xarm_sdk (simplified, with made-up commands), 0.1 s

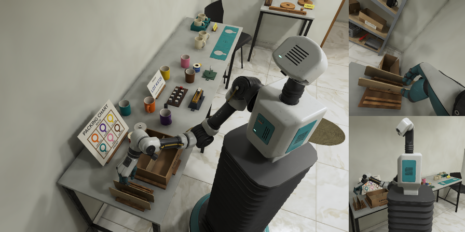R 563 -246 144, 4 2 -100, 92 39 4, 16, tips 15 31 125, 23 62 126, 7 62 126, -10 40 66, -21 39 59. Base. Camera 678 373 1227, -34 -59 -73, -87 49 1
arm.set_servo_cartesian([562.8, -246.0, 144.2, 177.6, -0.3, 113.1])
arm.set_gripper_position(140)
arm.move_thumb(14.5, 31.4, 124.7)
arm.move_index(23.1, 62.5, 125.8)
arm.move_middle(6.7, 62.0, 125.6)
arm.move_ring(-10.0, 40.1, 66.2)
arm.move_little(-21.1, 39.0, 59.4)
base.move(0.0, 0.0, 0.0)

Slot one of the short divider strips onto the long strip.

arm.set_servo_cartesian([594.7, -226.9, 143.1, 177.0, -0.2, 125.1])
arm.set_gripper_position(142)
arm.move_thumb(14.4, 30.8, 124.9)
arm.move_index(23.2, 62.4, 125.8)
arm.move_middle(6.7, 61.9, 125.6)
arm.move_ring(-10.2, 40.1, 65.4)
arm.move_little(-20.7, 39.0, 59.6)
